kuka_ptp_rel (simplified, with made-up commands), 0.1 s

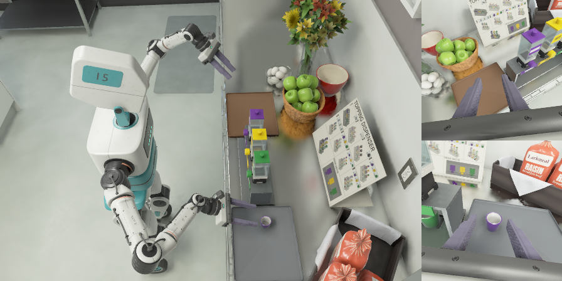R joints 95 65 -118 126 7 -57 97, 572 -275 999, 89 0 -46, 0 -100 1, 68. L joints 89 78 -49 111 94 -82 14, 499 337 1241, 67 -27 -69, -37 -93 0, 45. Torso joints 398. Base. Camera 442 -866 2283, -3 61 -79, 100 0 -4

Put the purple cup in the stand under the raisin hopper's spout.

R: PTP_REL {A1 1.29, A2 -0.59, A3 -1.32, A4 -1.06, A5 0.27, A6 0.88, A7 0.51}
L: PTP_REL {A1 0.04, A2 -0.07, A3 0.01, A4 -0.09, A5 -0.01, A6 -0.06, A7 -0.02}
